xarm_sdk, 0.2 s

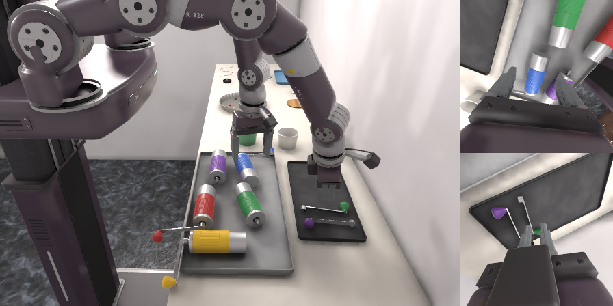R 581 -84 72, 17 26 -95, 15 94 29, 19. L 396 40 101, -1 0 -100, -96 -28 1, 79. Base. Camera 372 -751 576, -4 86 -51, 100 4 -1
right.set_servo_cartesian([581.3, -84.4, 71.5, 163.1, 6.7, 168.8])
right.set_gripper_position(168)
left.set_servo_cartesian([396.1, 40.1, 100.6, 179.5, 0.2, -73.8])
left.set_gripper_position(717)
base.move(0.0, 0.0, 0.0)

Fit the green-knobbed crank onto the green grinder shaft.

right.set_servo_cartesian([579.6, -86.0, 44.4, 163.1, 6.9, 168.8])
right.set_gripper_position(126)
left.set_servo_cartesian([396.3, 40.1, 100.5, 179.5, 0.2, -73.8])
base.move(0.0, 0.2, 0.0)
